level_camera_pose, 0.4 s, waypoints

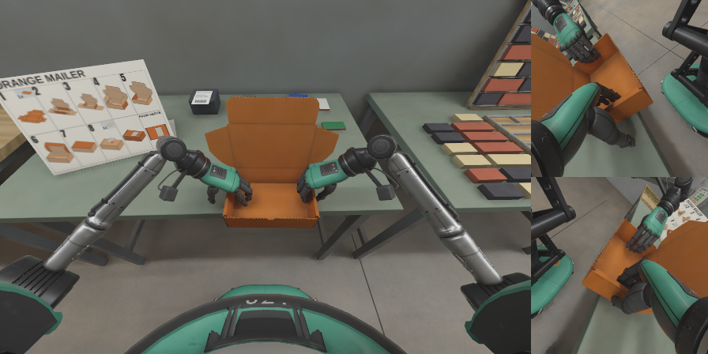R 135 447 265, -4 100 -1, -100 -4 1, 13, tips 15 33 124, 21 62 125, 4 59 126, -12 62 121, -27 64 109. L -108 464 266, -4 100 -1, -100 -4 1, 85, tips 15 3 125, 21 -95 127, 4 -98 125, -13 -97 121, -28 -98 106. Base. Head 0 48. Camera 1338, 0 79 61, 100 0 0
R534612316496600499400496501013t500500500i500500500m500500500r500500500l500500500 L473616317496600499400496501085t500500500i500500500m500500500r500500500l500500500 B500500500 E500500

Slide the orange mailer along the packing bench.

R534612316496600499400496501008i500493500m500498500r500494500l500494500 L473616317501600499400501501078t500494500i500491498m500508500r500510500l501508503 E497498
